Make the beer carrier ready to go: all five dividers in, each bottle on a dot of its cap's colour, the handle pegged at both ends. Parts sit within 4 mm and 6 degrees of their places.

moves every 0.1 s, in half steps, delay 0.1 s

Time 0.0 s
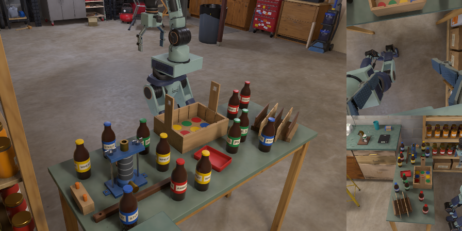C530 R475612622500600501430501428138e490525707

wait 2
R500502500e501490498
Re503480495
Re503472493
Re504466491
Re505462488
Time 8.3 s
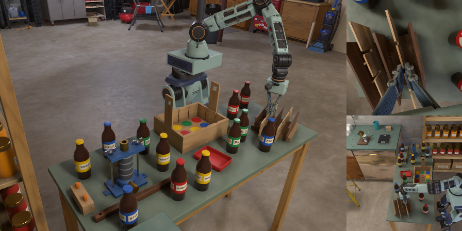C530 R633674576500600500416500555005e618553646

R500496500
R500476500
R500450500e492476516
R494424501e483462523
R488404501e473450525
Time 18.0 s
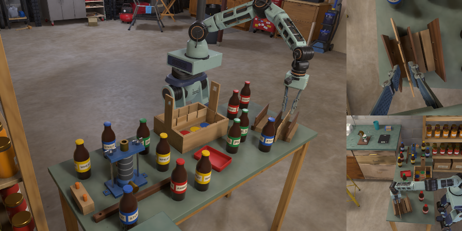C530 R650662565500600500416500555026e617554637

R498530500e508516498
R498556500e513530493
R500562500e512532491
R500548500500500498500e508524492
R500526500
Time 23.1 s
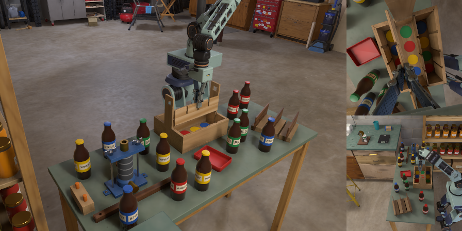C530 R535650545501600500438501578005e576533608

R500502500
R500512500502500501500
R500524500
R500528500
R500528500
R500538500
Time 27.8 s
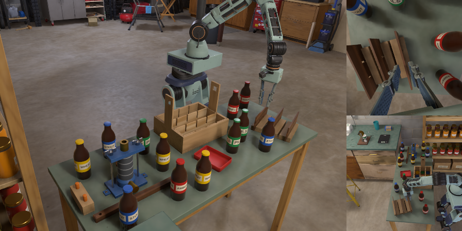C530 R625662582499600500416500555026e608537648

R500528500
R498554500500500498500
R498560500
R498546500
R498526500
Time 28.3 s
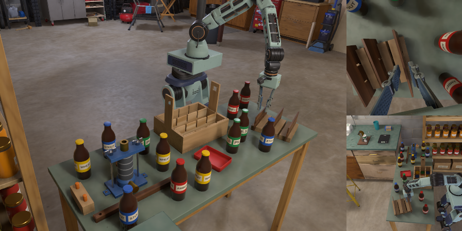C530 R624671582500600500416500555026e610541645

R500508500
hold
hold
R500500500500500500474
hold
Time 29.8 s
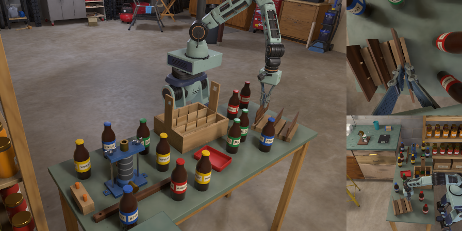C530 R624662582501600500416501555005e608537647

R491400481502496501500e466462514
R484408469500492500500
R477418456500490500500
R467434440500486500500
R457448430500482500500
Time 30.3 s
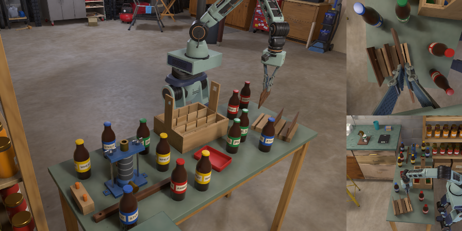C530 R620637574501600500413501549005e599527649

R445464425500478500500
R436478423500474500500
R429490424500470500500e482508443
R424498430500470500500
R419502435498468500500
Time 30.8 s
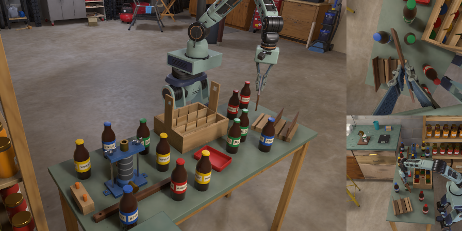C530 R603630553501600501404500527005e593527635

R412504443498466500500
R408504450498466500500
R407502454500466500500
R405502463500466500500
R400504468498466500500e461500466
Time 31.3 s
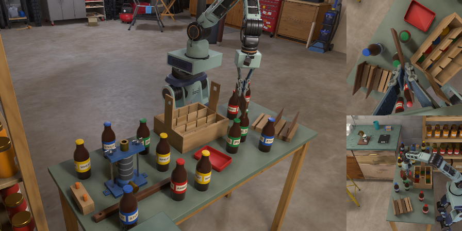C530 R579631538501600502400501495005e583528620

R398504477498466500500e460500470
R397504483500466500500e456498471
R397504491500466500500
R395506498500468500500
R395508506500470500500
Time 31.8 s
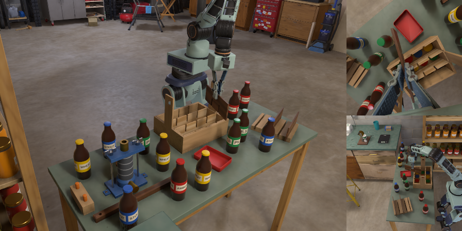C530 R551632533501600502407502463005e571527611

R396512512500470502500
R402520519499474502500
R408530526498478500500
R420544527500482500500
R438552525500486502500
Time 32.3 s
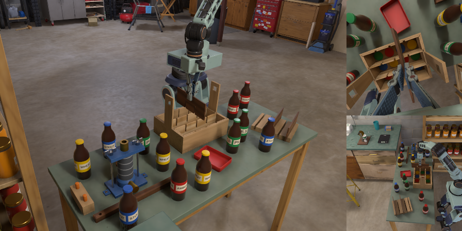C530 R526637537501600501418501443005e557526607

R465556517500492502500e491518478
R485548508
R496528501
R498510500
R500500500
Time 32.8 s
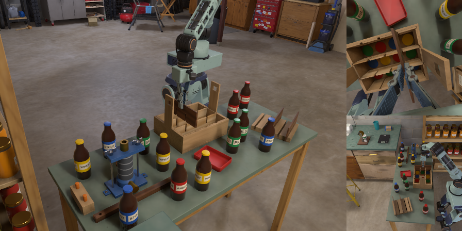C530 R517650541500600502422501438005e554529602

hold
R502502500
R502514500
R500526502498500500500
R500530502
R500528502
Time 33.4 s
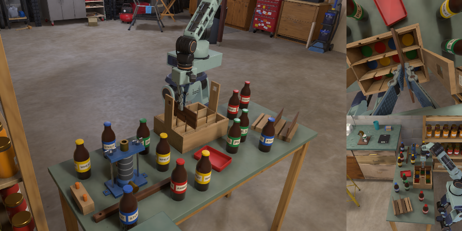C530 R517653541500600501422501438005e553531601

R500536500
R500546500
R500540500
R500532500
R500534500
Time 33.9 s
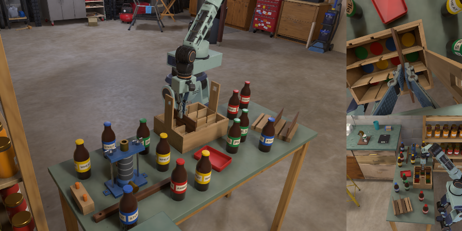C530 R517663541500600501422501438005e553535597

R500540500
R500540500
R500534500
R500522502
hold
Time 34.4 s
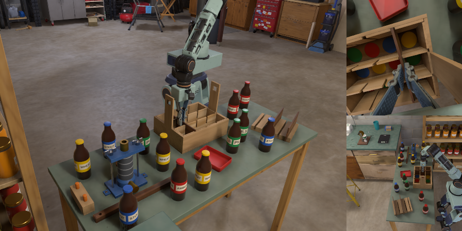C530 R517673541500600501422501438005e551540592

hold
R500502500500500500520
hold
hold
hold
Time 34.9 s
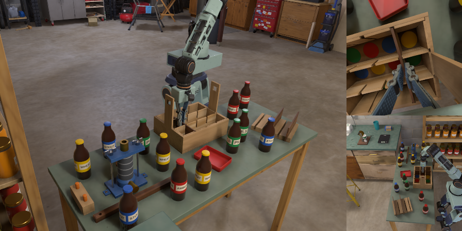C530 R517674541500600501422500438011e551541592

hold
hold
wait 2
R502478500e513490509
R506454501
R522440505500504500500
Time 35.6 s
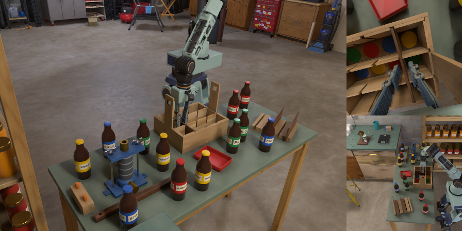C530 R517672541500600501422500438026e552540592

R540438511500508500500
R563448516500514502500
R585462519502518500500
R595478521502522500500
R597488520500526500500
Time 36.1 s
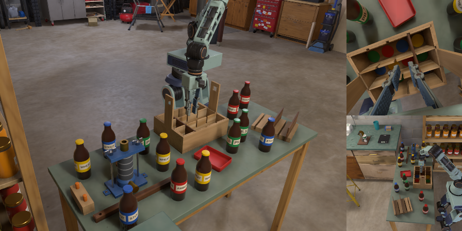C530 R531658545500600500416500446026e561530604

R602494523500528500500
R600498524502530500500e560500535
R600502524502532500500e562504535
R600504524500532500500e557506534
R600504524500534498500e551506535
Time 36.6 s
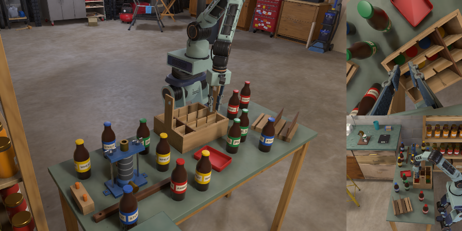C530 R558656551499600501404500470026e577528614

R600502522500534498500e550508536
R600502522501534498500e550510536
R600502524502534500500
R600504524500534500500
R600502524500534500500
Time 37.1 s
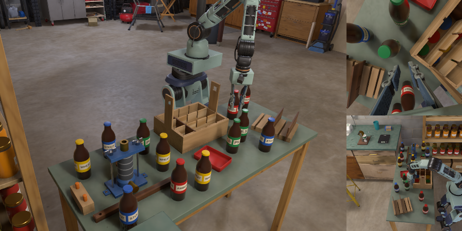C530 R585657557500600501400500502026e592531625

R598502522500532498500
R600502522500532498500
R600504524500532500500
R600504524500530500500e543532535
R600504524500526498500e541534533
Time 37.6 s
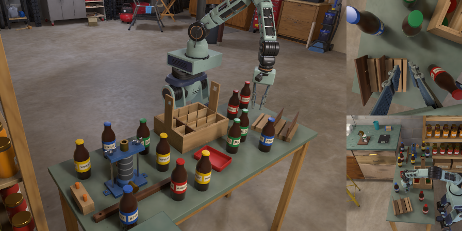C530 R613657564499600500406499533026e604537635

R596504522500524498500e536532529
R587506520500520498500e532530521
R574510517500516498500
R552516510501512498500
R528520506
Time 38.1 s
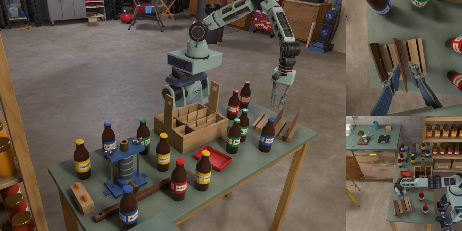C530 R638659570500600500415500552026e614546643

R509514502
hold
hold
hold
R500528500
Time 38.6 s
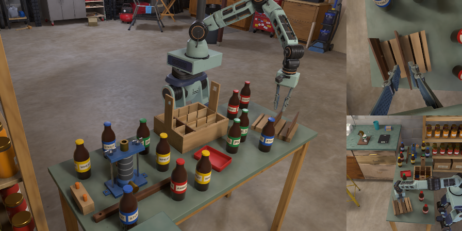C530 R641662571500600501416500554026e615549642

R500554500498502500500
R500560500
R500544500
R498524500
R500508498
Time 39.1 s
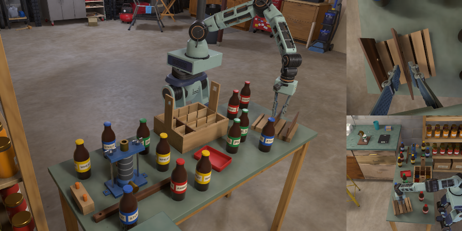C530 R641673571500600500416500555026e618554640

hold
hold
R500500500500500500474
hold
hold
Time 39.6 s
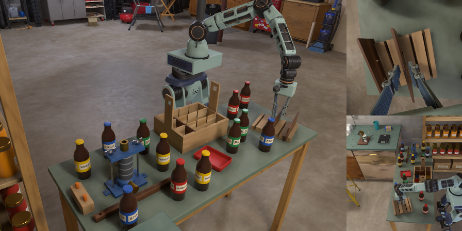C530 R641674571500600500416500555024e618555640

hold
hold
hold
R500496500
R500476500
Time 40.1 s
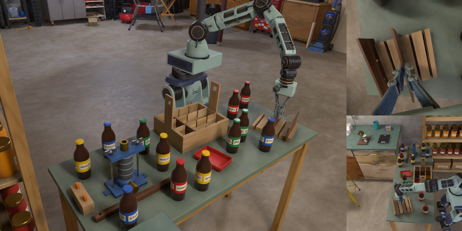C530 R641674571500600500416500555005e618555640

R500450500
R500422500e484464520
R497404497e480458521
R494394491500498502500e475456514
R485396481500494502500e472458503
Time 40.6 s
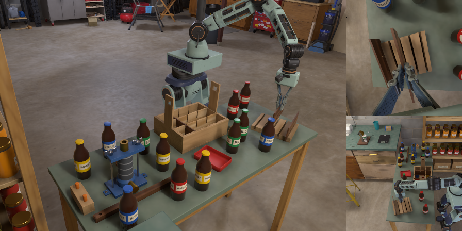C530 R641661571501600499416501555005e614547644

R476406467502492500500e471466488
R466416453502488500500
R452432437500484500500
R443448431500480500500
R431464428500476500500
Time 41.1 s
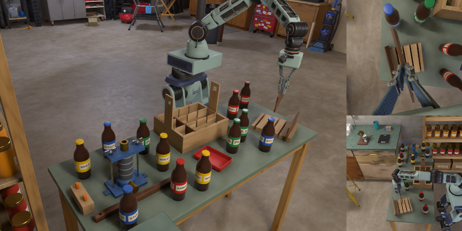C530 R635635562500600500412500548005e606538639

R425476427500472500500
R417486429498470500500
R412494434498468500500e470500452
R406498442498468500500e467498454
R404498451500466500500e462494460
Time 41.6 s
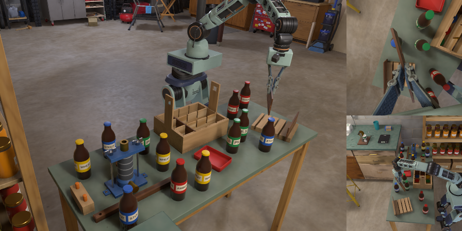C530 R612627541500600500402500521005e597536624

R399498462500464500500e457488467
R393498474498464500500e455482474
R390498487498464500500e453478482
R393498499500466500500e454476488
R393498509500466500500e453474495
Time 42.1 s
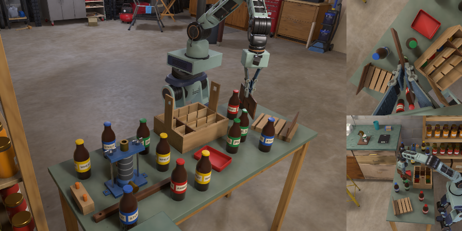C530 R584627531501600500401501488005e585532616

R394498519500466502500
R394498529500466502500
R396502537500468502500
R401510544500470502500
R407520549500472502500
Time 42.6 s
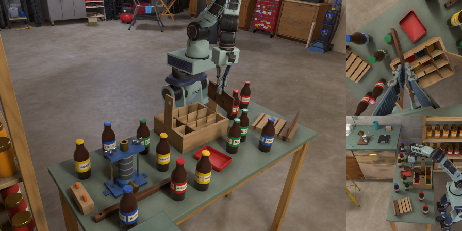C530 R555627537501600500409501458005e571524616

R413532549500476500500
R423546547500480500500e472492496
R443562538500486502500
R462574530500492502500
R479568517500496502500
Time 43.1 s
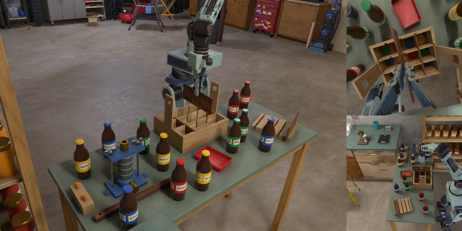C530 R533638550501600500420501440005e561520617

R489556507
R496530501
hold
hold
hold
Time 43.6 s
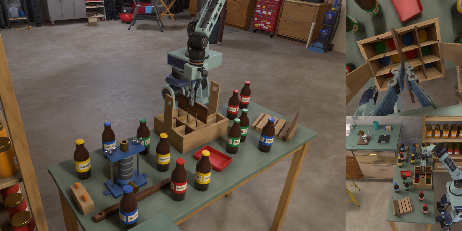C530 R530650552500600501421501438005e561524611

R500500500
R500508500
R500518502500498498500
R500526502
R500528502
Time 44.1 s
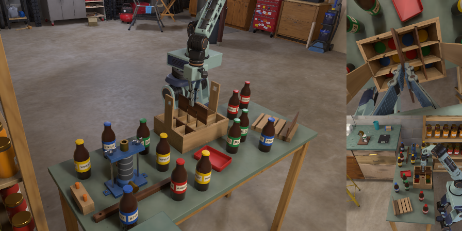C530 R530652552501600501422501438005e560524610

R502532500
R502542500
R500544500
R500532500
R500530500
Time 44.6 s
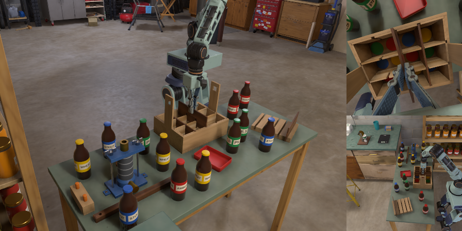C530 R530662552501600501422501437005e560529605

R500536500
R500540500e501524477
R500538500
R500528500
R500514500
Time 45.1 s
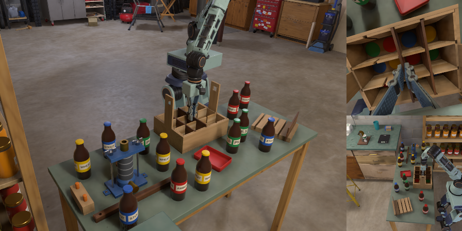C530 R530672552501600501422501437005e559534599

hold
R500500502
hold
R500500502500500500520
hold
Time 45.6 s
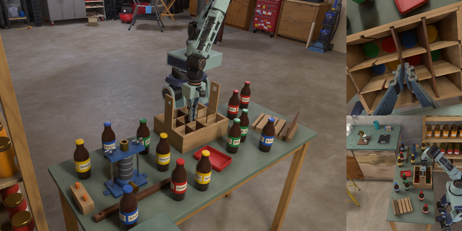C530 R530674552501600500422501437005e559535598

hold
R500500498
hold
hold
hold
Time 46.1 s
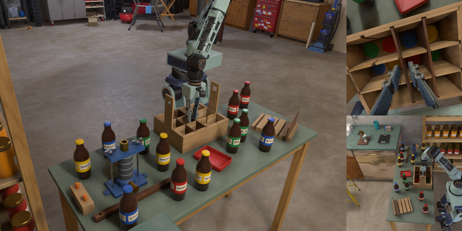C530 R530674552501600501422501437026e559535598

hold
R502478500
R506454501
R521440503500504498500
R542440502500508500500
R568448502500514500500
